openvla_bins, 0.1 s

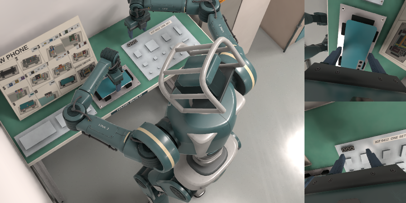R -68 -321 1995, -3 44 90, 80 -52 28, 64. L -175 -88 1911, -3 44 90, -59 -73 34, 80. Base. Camera 1725, 4 -44 -90

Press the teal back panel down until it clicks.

128 128 128 128 128 128 148 128 127 127 128 128 128 186 128 128 128
